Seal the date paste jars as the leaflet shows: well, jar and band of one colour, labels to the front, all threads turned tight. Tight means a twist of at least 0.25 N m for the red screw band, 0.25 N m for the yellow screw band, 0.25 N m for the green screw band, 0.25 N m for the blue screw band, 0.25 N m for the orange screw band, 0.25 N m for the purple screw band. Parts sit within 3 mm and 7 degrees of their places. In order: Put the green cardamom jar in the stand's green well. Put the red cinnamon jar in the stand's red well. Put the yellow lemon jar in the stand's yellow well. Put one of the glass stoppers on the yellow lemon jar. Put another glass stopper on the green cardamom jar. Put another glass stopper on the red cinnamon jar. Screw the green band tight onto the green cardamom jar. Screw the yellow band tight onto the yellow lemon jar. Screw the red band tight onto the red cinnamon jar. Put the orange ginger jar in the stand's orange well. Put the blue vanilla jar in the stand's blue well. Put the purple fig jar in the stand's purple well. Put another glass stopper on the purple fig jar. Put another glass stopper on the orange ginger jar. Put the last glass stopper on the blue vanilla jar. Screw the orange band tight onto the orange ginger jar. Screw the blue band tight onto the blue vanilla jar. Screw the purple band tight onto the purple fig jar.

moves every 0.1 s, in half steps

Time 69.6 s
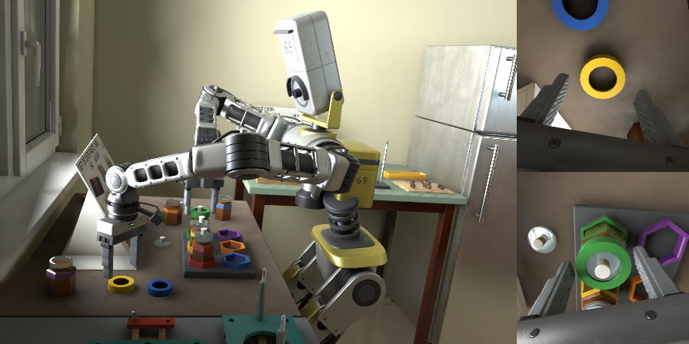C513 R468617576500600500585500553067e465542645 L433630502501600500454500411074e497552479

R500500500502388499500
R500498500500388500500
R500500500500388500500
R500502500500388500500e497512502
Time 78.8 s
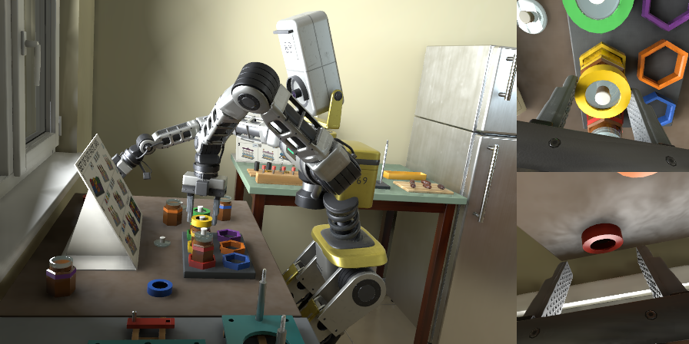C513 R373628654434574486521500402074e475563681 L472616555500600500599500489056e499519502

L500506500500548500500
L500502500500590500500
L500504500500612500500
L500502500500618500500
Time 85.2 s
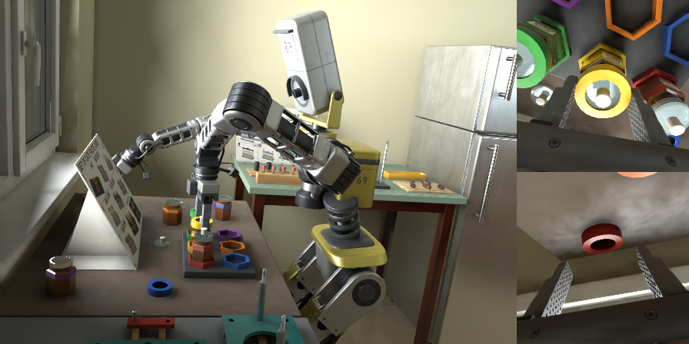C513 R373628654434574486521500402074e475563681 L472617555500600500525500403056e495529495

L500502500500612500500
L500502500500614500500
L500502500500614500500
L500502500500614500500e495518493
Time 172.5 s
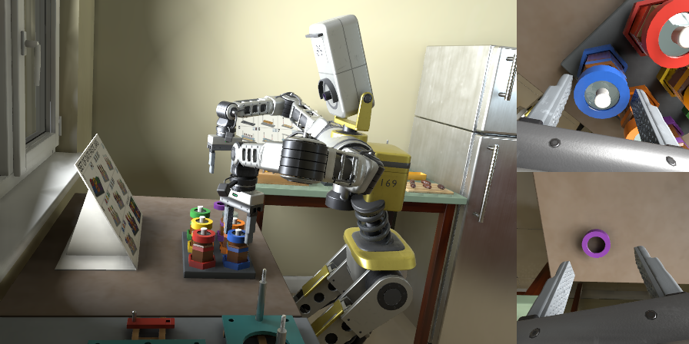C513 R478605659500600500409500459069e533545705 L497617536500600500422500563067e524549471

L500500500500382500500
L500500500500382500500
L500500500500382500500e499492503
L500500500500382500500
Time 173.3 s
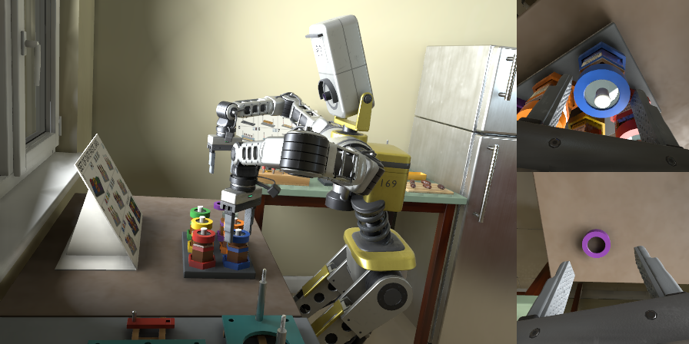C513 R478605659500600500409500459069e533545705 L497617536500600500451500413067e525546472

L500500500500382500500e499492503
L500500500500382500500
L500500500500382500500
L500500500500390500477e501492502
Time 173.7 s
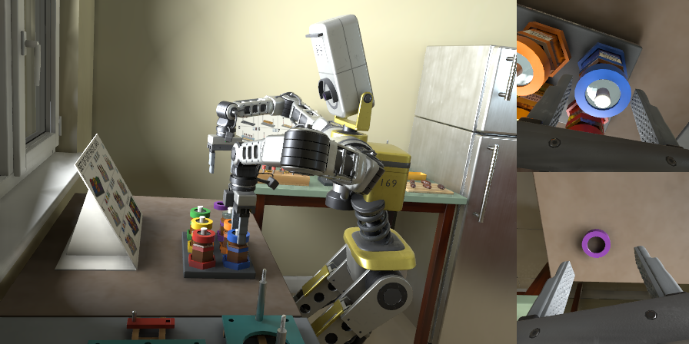C513 R478605659500600500409500459069e533545705 L497617536500600500534500406067e525545472

L500500500500430500500
L500500500500474500500
hold
L500500500500506500500
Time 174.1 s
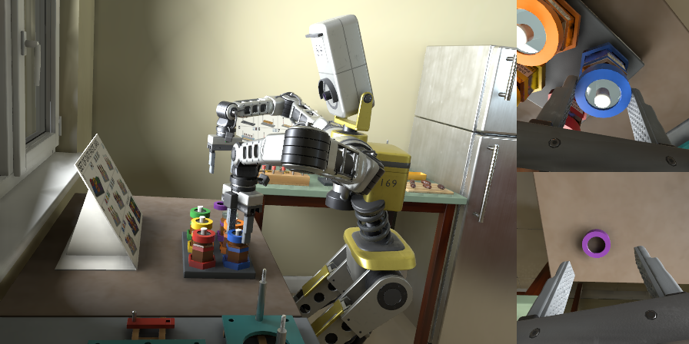C513 R478605659500600500409500459069e533545705 L497617536500600500562500421056e525544472

L500500500500544500500
L500502500500586500500
L500502500500608500500e498504501
L500502500500612500500
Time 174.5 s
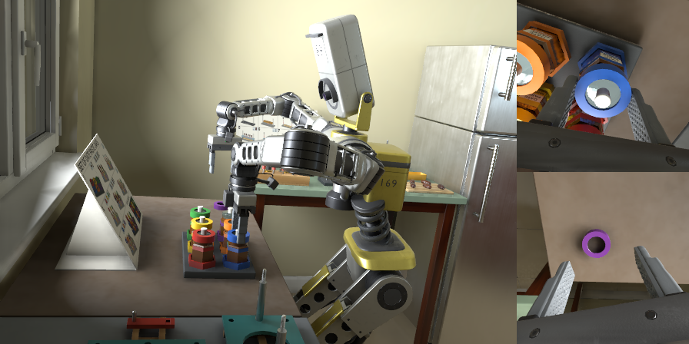C513 R478605659500600500409500459069e533545705 L497617536500600500515500401056e525545472

L500502500500610500500
L500502500500610500500
L500502500500612500500e498500501
L500502500500612500500
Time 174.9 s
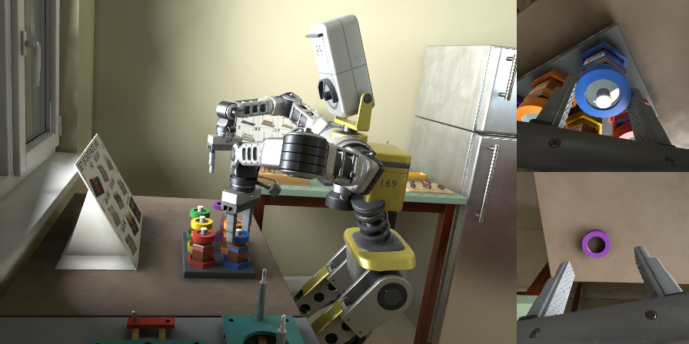C513 R478605659500600500409500459069e533545705 L497617537500600500438500421056e524546472

L499502498500610500500
L499502498501610502500
L499502498501612502500e502504499
L499502498498612501500
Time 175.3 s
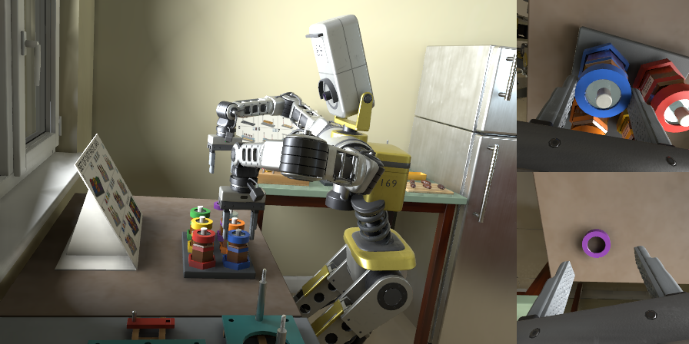C513 R478605659500600500409500459069e533545705 L497617537500600501400500491056e524548471

L499502498498610501500
L499502498501610502500
L499502498501612502500e502504499
L497504499500612500500
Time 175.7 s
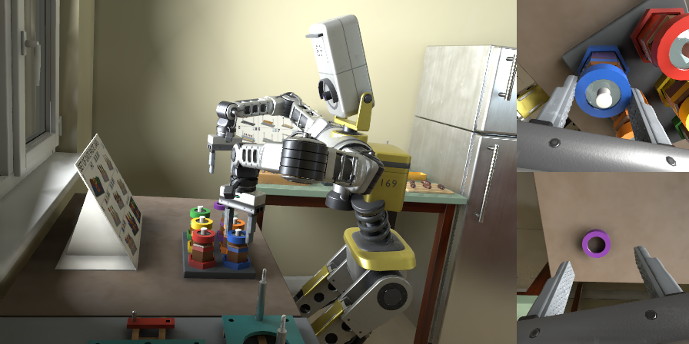C513 R478605659500600500409500459069e533545705 L498617537500600500425500566056e524549471

L497504499500610500500
L497504499501610502500e500506500
L497504499501612502500
L497504499501612502500
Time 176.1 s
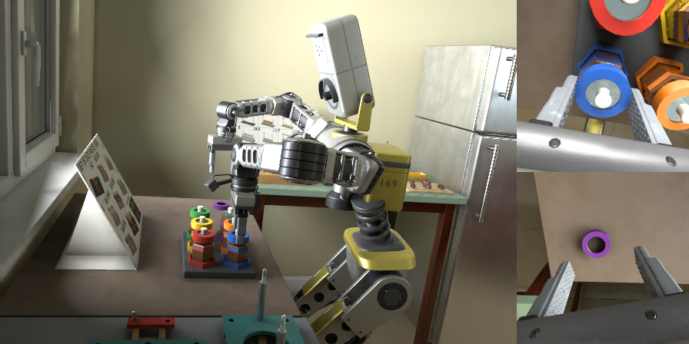C513 R478605659500600500409500459069e533545705 L498617536500600500496500600056e524550471

L497504499501610502500e502504499
L497504499500602500500
L500502500500568500500
hold
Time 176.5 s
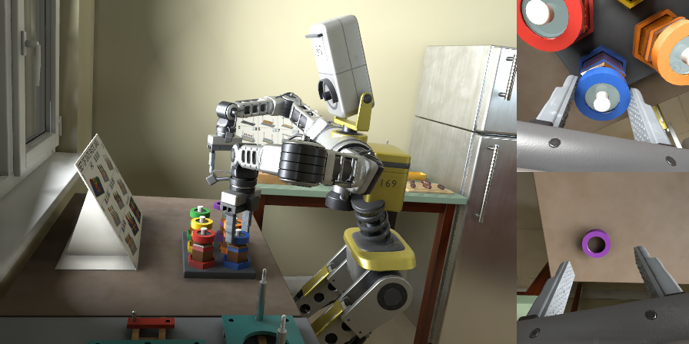C513 R478605659500600500409500459069e533545705 L497618537500600501557500582056e524551471

hold
L502502499499506498500
hold
hold
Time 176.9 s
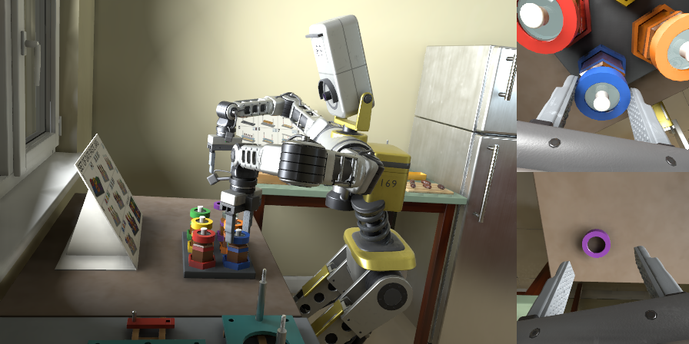C513 R478605659500600500409500459069e533545705 L497618537500600500560500580056e524551471

R499510503500478500505 L501502497500504500513
R502520506500454500500
R504528509500434500500
R502530510500420500500
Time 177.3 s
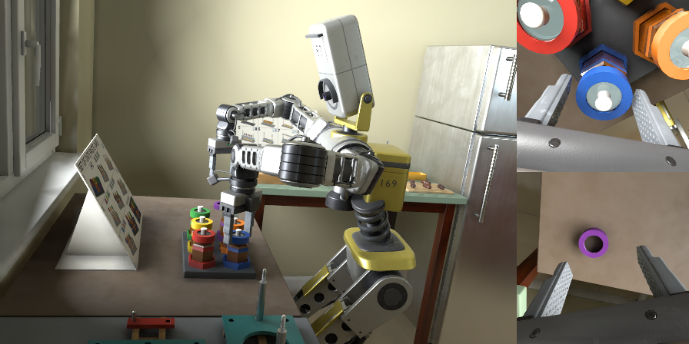C513 R478609660500600500425500434074e534547706 L497618536500600500561500579069e524551470

R502532510500410500500e503512505
R501530512500406500500e503510505 L501496502
R502530510500404500500e503512505 L503476501
R502530510500404500500e503516505 L508454497
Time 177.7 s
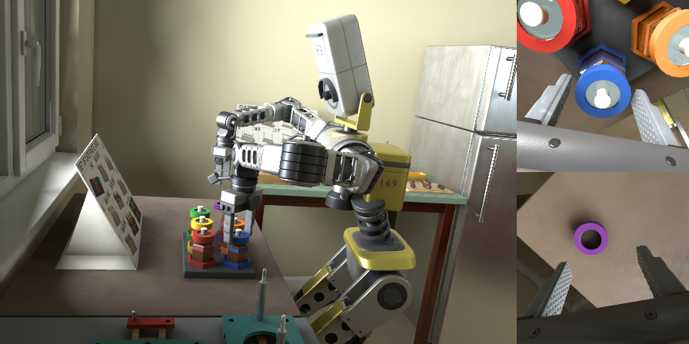C513 R478615663500600500482500402074e534550707 L497616537500600500561500579069e525550470

R502530510500404500500e506510505 L522436490
R502528510500404500500 L539428483
R502528510500404500500 L548430479
R502532510500404500500 L550436477
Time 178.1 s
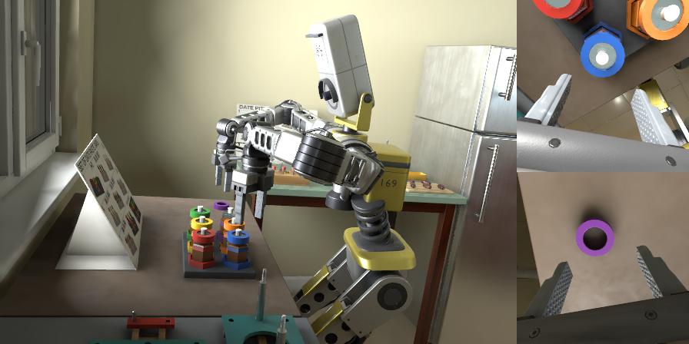C513 R479622665500600500550500414074e535553708 L504602533499600501561500579069e533547466

R501532512498408501500 L544448479
R502530510500416500500 L537460484
R501526509500432500500 L520478491
R500520507500448500500
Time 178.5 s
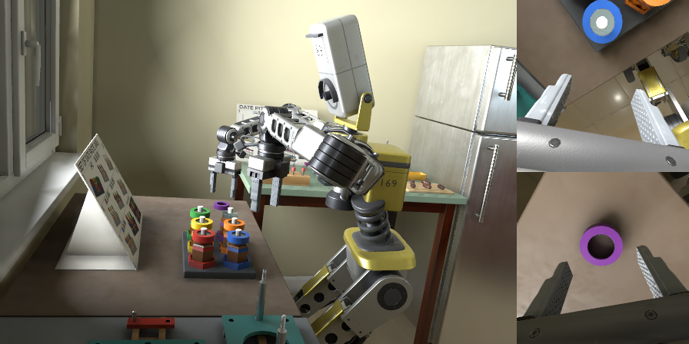C513 R479628667500600500591500458074e535556709 L512593530499600500561500579069e539546463

R501512504500470500500 L500500500
hold
hold
hold
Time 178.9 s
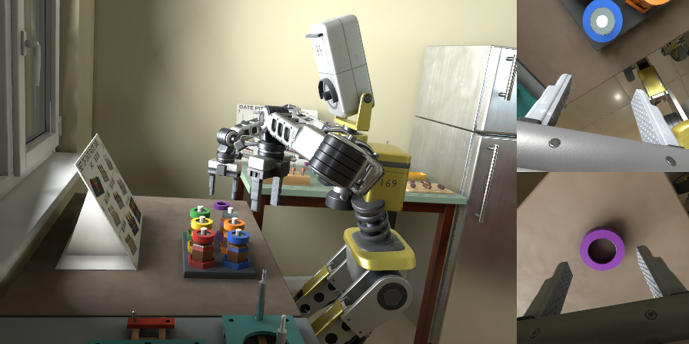C513 R480630668500600500595500470074e536556709 L512593530500600500561500579069e539546463

R498526501
R498550501
R500550500
R500534500499500503470
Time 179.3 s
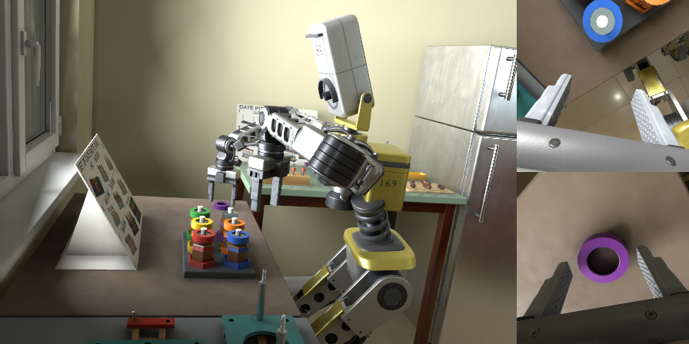C513 R479637668501600500595499470074e534558708 L512593530500600500561500579069e539546463

R500518500
R500506500500500500500
hold
R501498497500498500500
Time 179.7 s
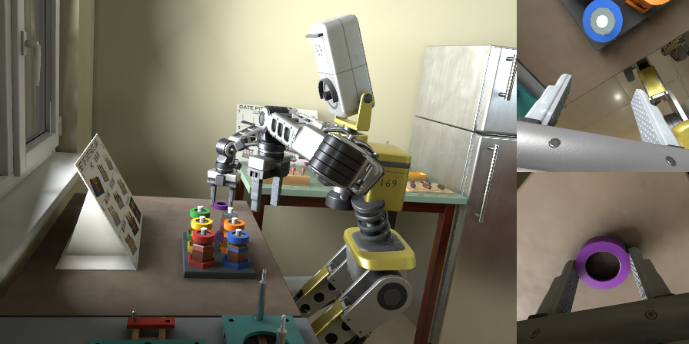C513 R479639668500600500595500470056e534559708 L512593530500600500561500579069e539546463

R503476491500490500500
R504450478500476500500
R507438447500448500500
R509442418500422500500
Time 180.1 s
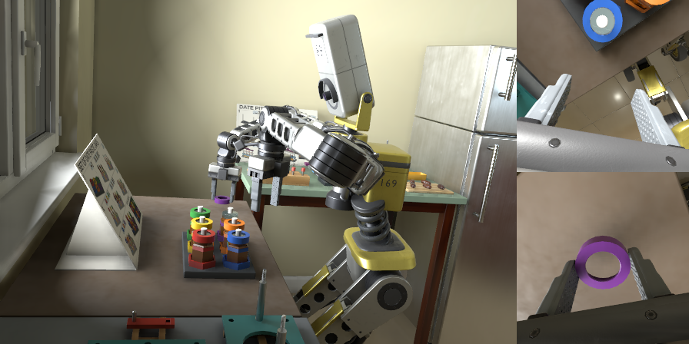C513 R480631662499600500599501489056e533557708 L512593530500600500561500579069e539546463

R512450404502406499500
R512456402502400499500e447466462
R513460403500398500500e445466455 Le503494501
R513464406499398498500e447470452
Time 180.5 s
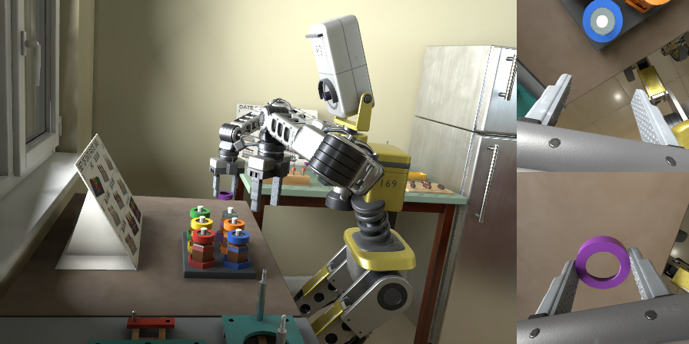C513 R482621642499600501582500558056e522550700 L512593530500600500561500579069e539546463

R512466409499398498500
R512468412499398498500
R512468412500398500500 L500500500
R512468412500398500500e454480437
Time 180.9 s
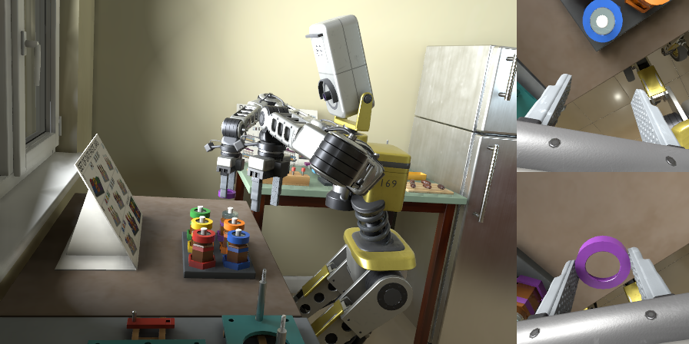C513 R485614622500600500520500598056e511546688 L512593530500600500561500579069e540545463

R511468410500398500500e456480433
R509468408500398500500e458484429
R512470404499398498500e460488421
R512472402499400498500
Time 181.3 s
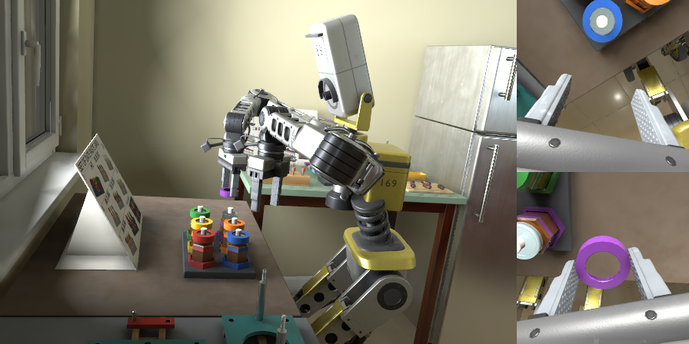C513 R487607603500600500448500585056e502542673 L512593530500600500561500579069e539545463

R513478399500404500500
R513490403498412501500
R511512422498428501500
R507528447500448500500
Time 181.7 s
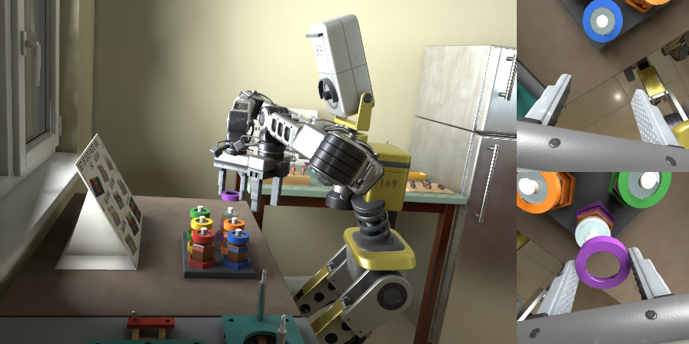C513 R490605583500600500407500537056e495544655 L512593530500600500561500579069e539545463

R502522474500472500500
R502510492498490501500
hold
hold
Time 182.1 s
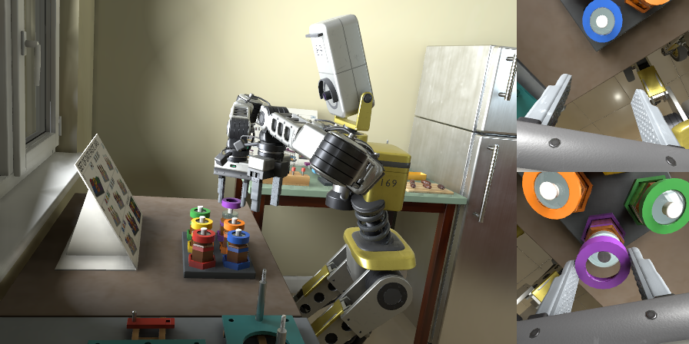C513 R490608580499600500403500525056e494546651 L512593530500600500561500579069e540545463

hold
hold
R498516501e501500497
R498530501
R500532500
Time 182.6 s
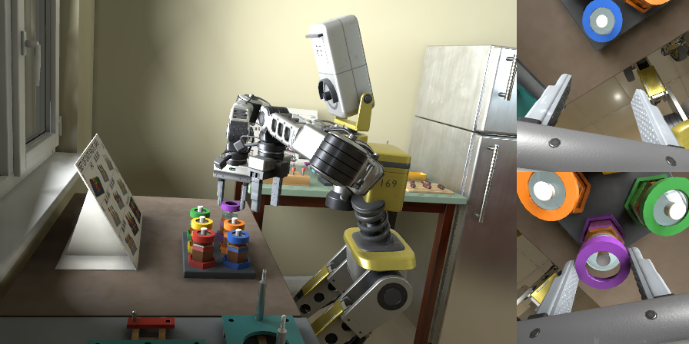C513 R490611580499600500403500525056e494546651 L512593530500600500561500579069e540546463

R500526500
R500520500
R500512500500508500500
R500504500500548500500
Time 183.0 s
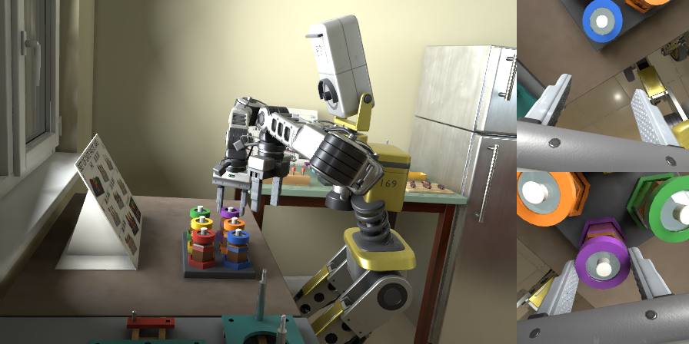C513 R490616580500600500404500527056e493549651 L512593530500600500561500579069e540546463

R500504500500594500500
R500504500500616500500e503484498
R500504500500620500500
R500504500500622500500
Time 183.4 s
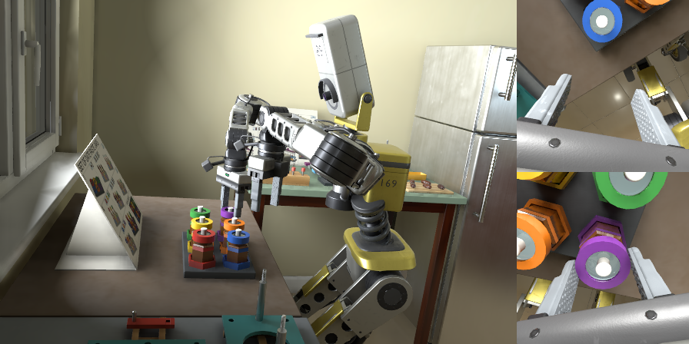C513 R490616580500600500448500586056e494546650 L512593530500600500561500579069e540545463

R500504500500622500500e504482495
R500504500500622500500
R500504500500622500500
R500504500500622500500e507478493
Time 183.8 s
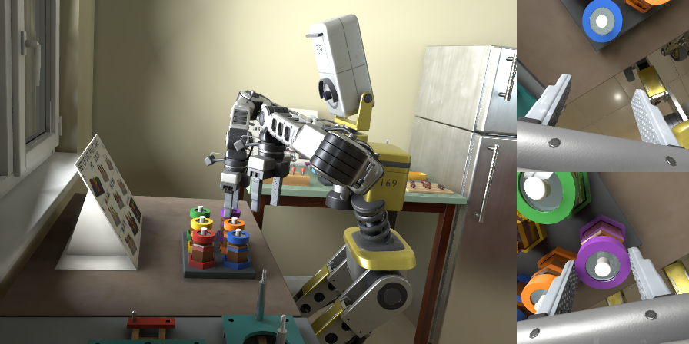C513 R490616580500600500533500594056e495542649 L512593530500600500561500579069e540545463

R500504500500622500500
R500504500500622500500
R500504500500622500500e508476490
R500504500500622500500
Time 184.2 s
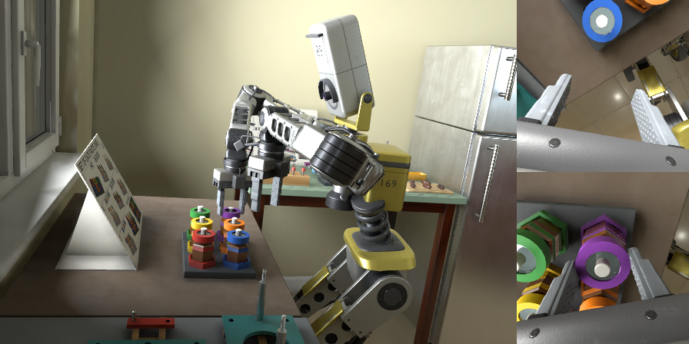C513 R490616580500600500594500534056e496537648 L512593530500600500561500579069e540545463

R500504500500622500500
R500504500500622500500e511474488
R500504500500622500500
R500504500500622500500
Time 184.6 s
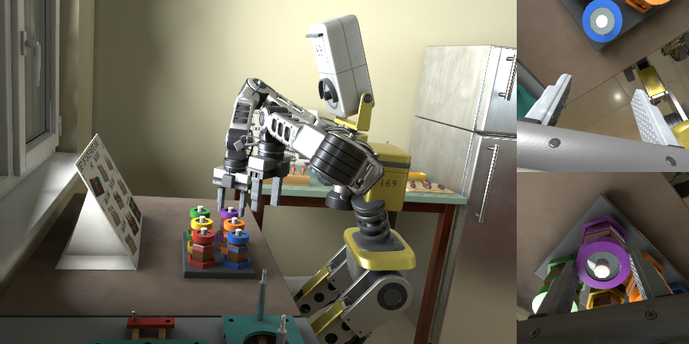C513 R490616580500600500586500449056e499532645 L512593530500600500561500579069e540545463

R500504500500622500500e515470480
R500504500500622500500
R500504500500622500500
R499504498500622500500
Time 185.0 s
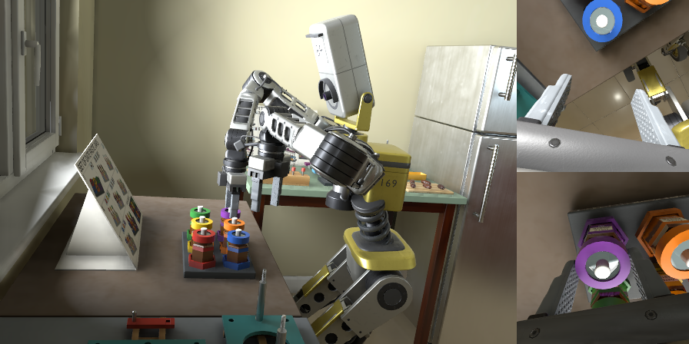C513 R490616580500600500515500401056e502526641 L512593530500600500561500579069e540545463

R499504498500622500500
R499504498500622500500e526464467
R500504500500622500500
R500504500501622502500
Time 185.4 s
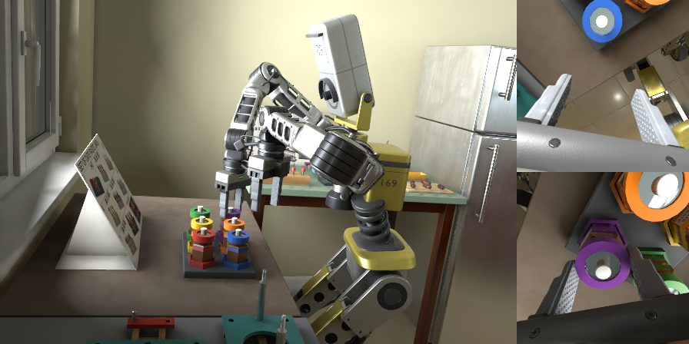C513 R490616580500600500434500425056e507519635 L512593530500600500561500579069e540545463

R500504500501614502500
R497504499500572500500
R497504499500528500500
hold
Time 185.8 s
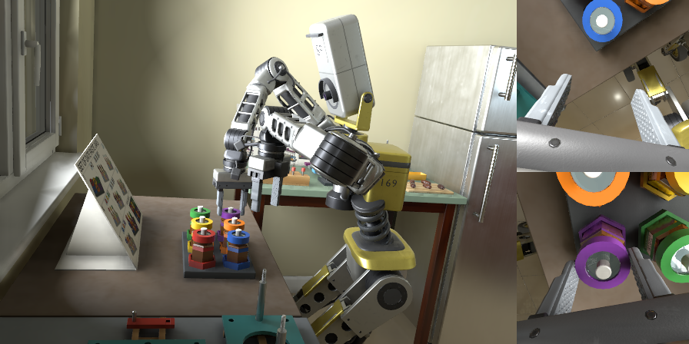C513 R490616580500600500405500470056e511515631 L512593530500600500561500579069e540545463

hold
R500504500498500501511
hold
hold
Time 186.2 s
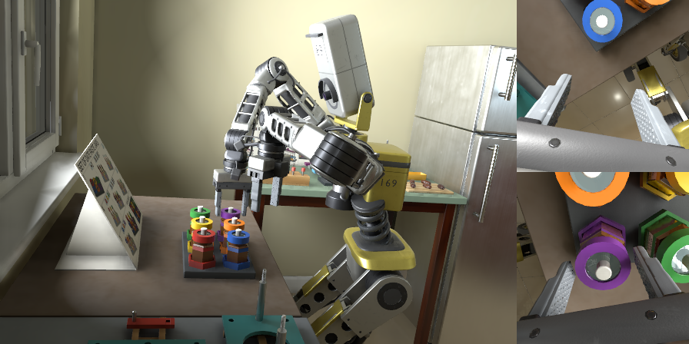C513 R490617580500600500405500470067e511515631 L512593530500600500561500579069e540545463

hold
R500498500500492500500
R500500500500452500500
R500500500500408500500
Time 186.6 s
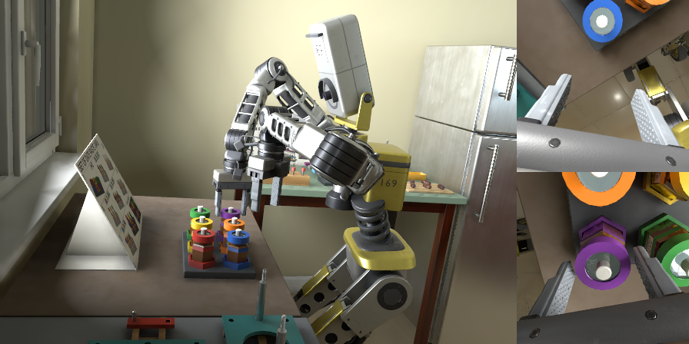C513 R490617580500600500410500457067e510516632 L512593530500600500561500579069e540545463

R498500501500386500500
R498500501500382500500
R500500500500382500500
R500500500500382500500
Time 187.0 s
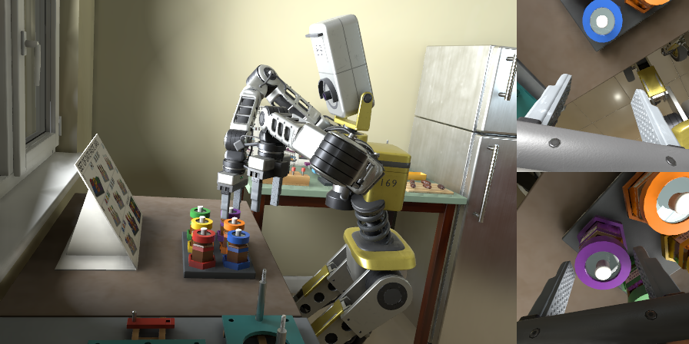C513 R490617580500600500472500404067e504523639 L512593530500600500561500579069e540545463

R499500498500380500500
R499500498500380500500
R500502500500382500500
R500502500498382501500e489524515
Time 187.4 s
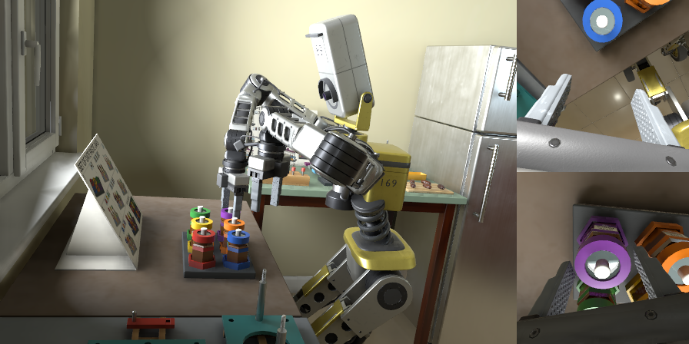C513 R490617580500600500556500417067e499530644 L512593530500600500561500579069e540545463

R500500500498380501500
R500500500500380500500
R502500499500382500500
R500500500500382500500
